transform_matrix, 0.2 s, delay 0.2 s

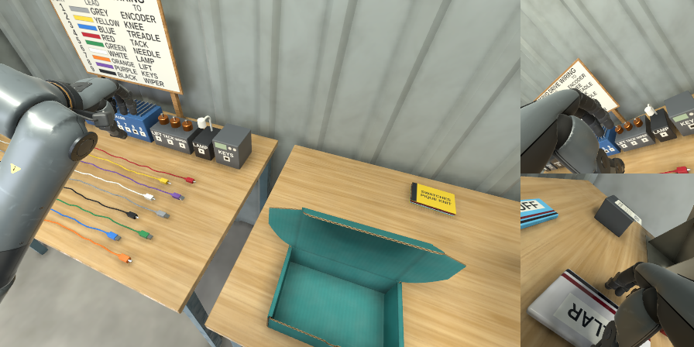R 295 -748 21, -1 -3 -100, -44 -90 3, 96, tips 17 -11 123, 29 103 124, 6 105 124, -18 105 121. L 566 285 336, 38 0 -93, -93 0 -38, 42, tips 16 -18 123, 26 -76 125, 6 -76 125, -15 -76 121. Base. Head 0 46. Camera 131 0 627, 69 0 -72, 0 -100 0
right matrix: 0.900 -0.435 -0.008 0.295 -0.435 -0.900 -0.026 -0.748 0.004 0.027 -1.000 0.021; gripper: 0.096; thumb: 0.017 -0.011 0.123; index: 0.029 0.103 0.124; middle: 0.006 0.105 0.124; ring: -0.018 0.105 0.121
left matrix: -0.001 -0.926 0.377 0.566 -1.000 0.003 0.004 0.285 -0.004 -0.377 -0.926 0.336; gripper: 0.042; thumb: 0.016 -0.018 0.123; index: 0.026 -0.076 0.125; middle: 0.006 -0.076 0.125; ring: -0.015 -0.076 0.121
base: 0.000 0.000 0.000
head: -0.001 0.802

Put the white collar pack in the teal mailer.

right matrix: 0.900 -0.435 -0.009 0.294 -0.435 -0.900 -0.026 -0.748 0.003 0.027 -1.000 0.021; gripper: 0.086; thumb: 0.017 -0.006 0.124; index: 0.029 0.099 0.124; middle: 0.006 0.100 0.124; ring: -0.018 0.100 0.121
left matrix: -0.001 -0.926 0.377 0.566 -1.000 0.003 0.003 0.285 -0.004 -0.377 -0.926 0.336; index: 0.026 -0.076 0.124
